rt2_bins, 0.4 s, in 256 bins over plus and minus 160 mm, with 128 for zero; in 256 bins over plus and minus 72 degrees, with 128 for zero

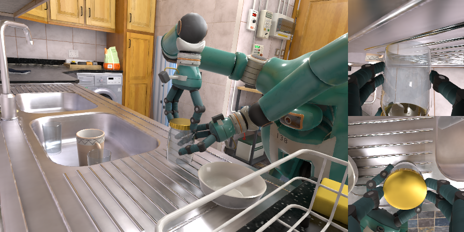R 495 -171 247, 1 0 -100, -2 -100 0, 64, tips 0 -43 145, 12 38 146, -12 38 146. L 489 -167 177, 71 -54 -45, 60 80 1, 67, tips 0 44 145, 12 -40 147, -12 -41 147. Camera 895 253 417, -63 -73 -26, -77 64 9

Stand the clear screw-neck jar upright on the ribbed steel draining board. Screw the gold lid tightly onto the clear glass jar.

0 126 130 127 128 128 43 155 128 128 128 128 128 128 128 128 128 128 128 128 128 128 128 150 128 128 128 128 128 128 128 128 128
